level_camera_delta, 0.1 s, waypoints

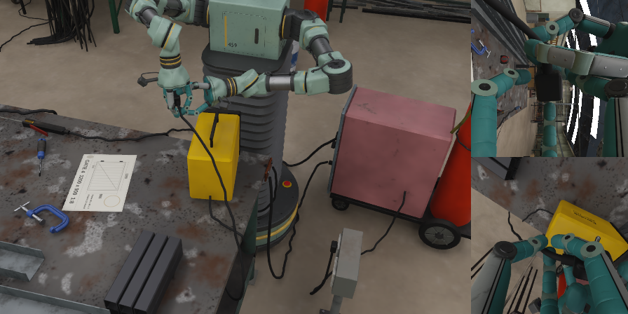R -168 861 1189, 7 99 -14, 23 12 97, 6, tips 0 -11 146, 10 5 146, -9 6 146. L -168 847 1244, -93 -2 -38, 21 -86 -47, 54, tips 0 35 146, 30 -18 147, -30 -17 146. Camera 2003, 0 66 75, 100 -1 0

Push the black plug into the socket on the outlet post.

R501499501498500500494t500502500i500500500m508493494 L500500501499500500501t500500500i500500499m500500500
